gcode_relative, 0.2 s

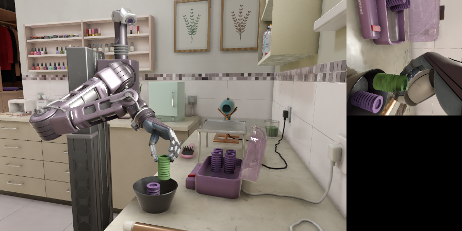R 271 -471 126, 5 -62 -79, 100 9 0, 29, tips 13 20 104, 17 61 105, 3 61 105, -10 55 102, -23 57 92. Camera 320 -1106 339, -3 99 -15, 100 3 0

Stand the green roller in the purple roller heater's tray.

G91 G1 X38.0 Y14.9 Z16.6 A0.2 B0.0 C7.5 S13.9
